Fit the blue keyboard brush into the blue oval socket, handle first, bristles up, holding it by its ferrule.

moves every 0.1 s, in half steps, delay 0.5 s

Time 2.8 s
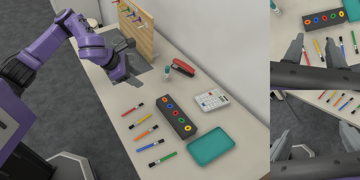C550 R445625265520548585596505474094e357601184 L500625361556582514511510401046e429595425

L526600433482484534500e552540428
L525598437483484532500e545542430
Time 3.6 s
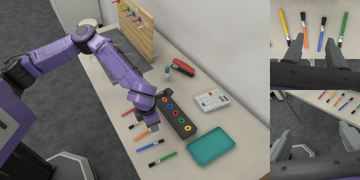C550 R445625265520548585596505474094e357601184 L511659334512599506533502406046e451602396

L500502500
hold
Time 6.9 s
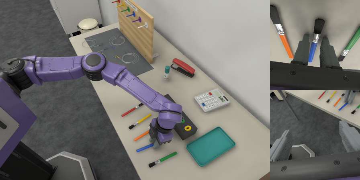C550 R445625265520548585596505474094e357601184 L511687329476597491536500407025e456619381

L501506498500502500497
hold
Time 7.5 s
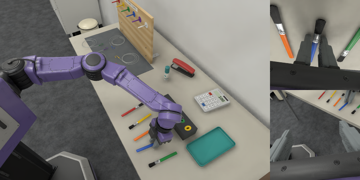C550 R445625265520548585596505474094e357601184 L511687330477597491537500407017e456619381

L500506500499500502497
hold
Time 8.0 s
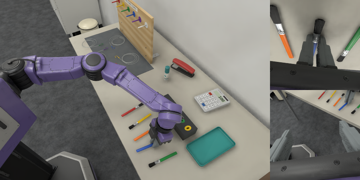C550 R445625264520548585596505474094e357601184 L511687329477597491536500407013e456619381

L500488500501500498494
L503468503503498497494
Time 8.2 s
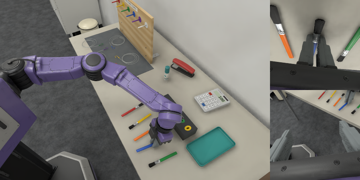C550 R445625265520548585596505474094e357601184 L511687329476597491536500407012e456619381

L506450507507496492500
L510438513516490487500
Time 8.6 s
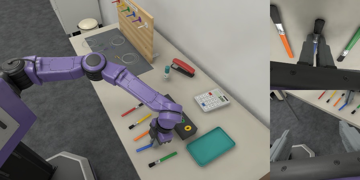C550 R445625265520548585596505474094e357601184 L511686330476597491536500407012e456618381

L521436528529482477500
L521448528531482476500
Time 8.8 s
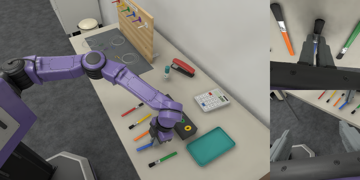C550 R445625265520548585596505474094e357601184 L512683330478597492537501407012e456617381

L522460526531482476500
L522470526529482477500
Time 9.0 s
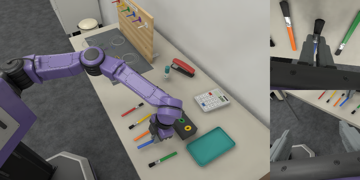C550 R445625265520548585596505474094e357601184 L513677331483598496540504409012e456614383

L522476526529482477500
L522480526529482475500
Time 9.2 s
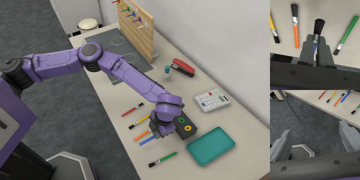C550 R445625265520548585596505474094e357601184 L515670333489599504546508411012e455609384

L520480525531482476500
L520480525531482476500
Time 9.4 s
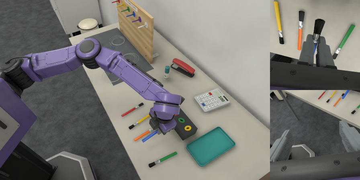C550 R445625265520548585596505474094e357601184 L517665336497599513552513415012e455605383

L520480525529482477500
L521482528529482477500
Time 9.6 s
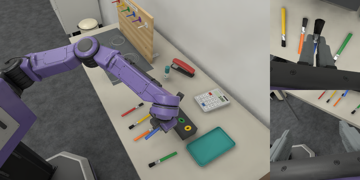C550 R445625264520548585596505474094e357601184 L519662339503597522558516420012e455602382

L521484528529482475500
L521486528531482476500
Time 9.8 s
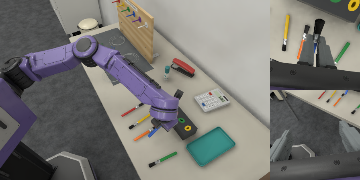C550 R445625265520548585596505474094e357601184 L521660341509594531564519425012e454600381

L520486525529482475500
L522486526529482475500
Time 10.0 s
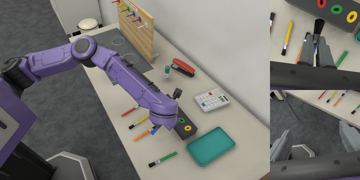C550 R445625265520548585596505474094e357601184 L523658343514590541570521431012e454598378

L520488525529482475500
L521490528530482478500
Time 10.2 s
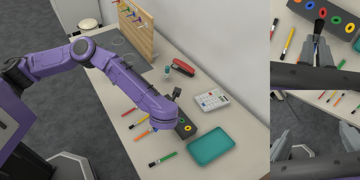C550 R445625265520548585596505474094e357601184 L525657346518585550575521437012e454597375

L519490527529482477500
L520490525529482477500
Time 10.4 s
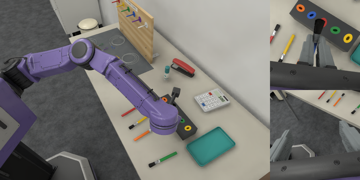C550 R445625265520548585596505474094e357601184 L527655349521578559580521444012e454597372

L517490522526484478500
L513494516519488484500
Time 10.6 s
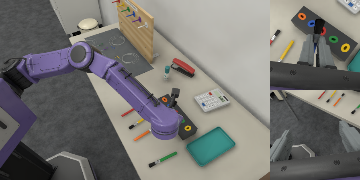C550 R445625264520548585596505474094e357601184 L529654351524570568585519451012e454597369

L509496510513492488500
hold
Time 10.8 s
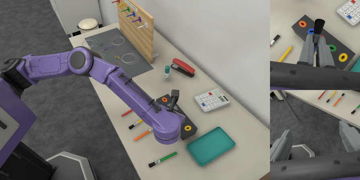C550 R445625265520548585596505474094e357601184 L531652354524561575589517458012e454599364

L501500503
hold
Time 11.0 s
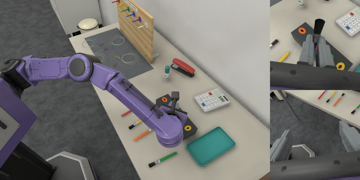C550 R445625265520548585596505474094e357601184 L533651356524553582593513465012e454601360

hold
L498504510503498497500
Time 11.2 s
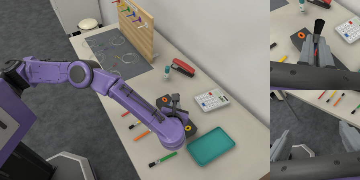C550 R445625264520548585596505474094e357601184 L534651357523546586594511469012e454604356

L498506521509496495500
L497506540515490489500
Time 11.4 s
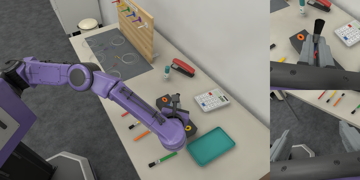C550 R445625265520548585596505474094e357601184 L534650358523544587595509470012e454605355

L495508552519488484500
L493510555520486482500
L494514547519488486500
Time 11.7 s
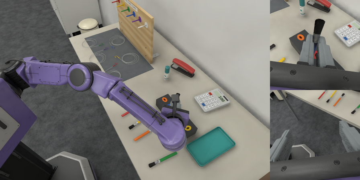C550 R445625265520548585596505474094e357601184 L534650358523544587595509470012e454605355

L496518531513492490500
L499522514
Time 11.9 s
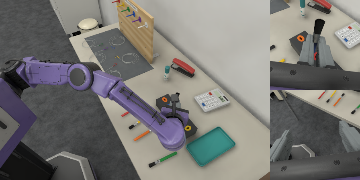C550 R445625264520548585596505474094e357601184 L534650359523542588595508471012e454605355

L500522506
L499522502
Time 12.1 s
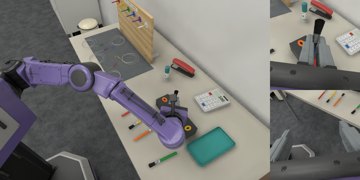C550 R445625264520548585596505474094e357601184 L534651364521536591597505475012e454607356

L500518500
L500514500
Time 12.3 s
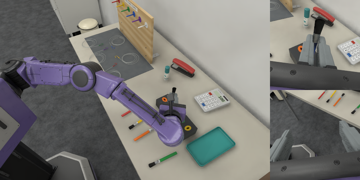C550 R445625265520548585596505474094e357601184 L533652369519529594598502480012e455608357

hold
hold
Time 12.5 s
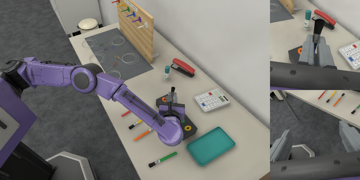C550 R445625265520548585596505474094e357601184 L533654370518526595598500481012e455610357

hold
L500508500
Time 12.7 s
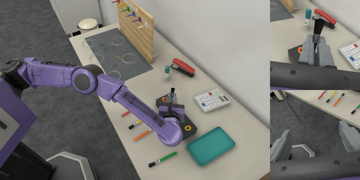C550 R445625264520548585596505474094e357601184 L533656371518526595598500481012e455611357

L500516500
L500528500
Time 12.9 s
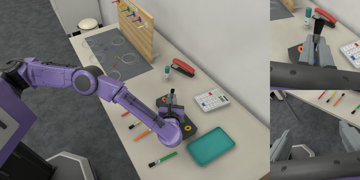C550 R445625265520548585596505474094e357601184 L533657371518526595598500481012e455612357

L500536500
L500538500
L500534500
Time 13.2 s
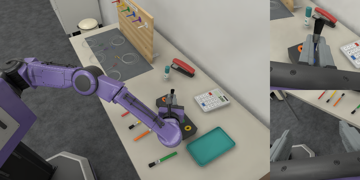C550 R445625265520548585596505474094e357601184 L533657371518526595598500481012e455612357

L501524498
L501516498
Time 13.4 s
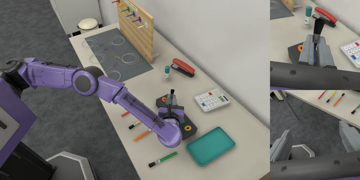C550 R445625265520548585596505474094e357601184 L533658371518526595598500481012e455613357

hold
hold
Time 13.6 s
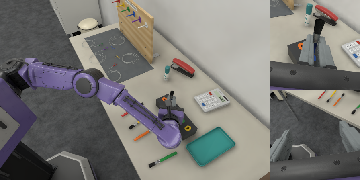C550 R445625265520548585596505474094e357601184 L533661371518526595598500481012e455616356

hold
L500508500499500502528
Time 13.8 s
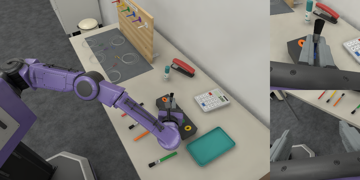C550 R445625265520548585596505474094e357601184 L533664371518526595598500481012e455618355

hold
hold
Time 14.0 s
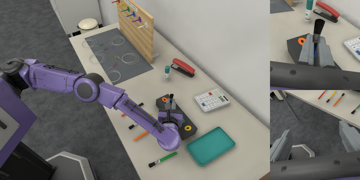C550 R445625265520548585596505474094e357601184 L533665371518525595598500481012e455620355

hold
L501500498498500499540
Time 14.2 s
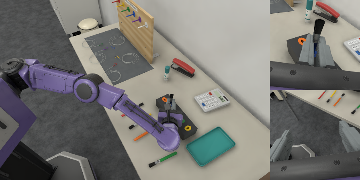C550 R445625264520548585596505474094e357601184 L533665371518525595598500481012e454620355

L498494493500504500500
L496488483500508500500
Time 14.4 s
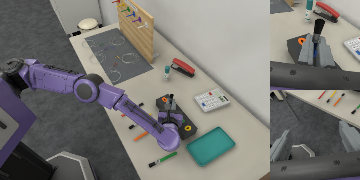C550 R445625264520548585596505474094e357601184 L533666371518525595598500481029e454620354

L489474468500514500500
L480462451500520500500
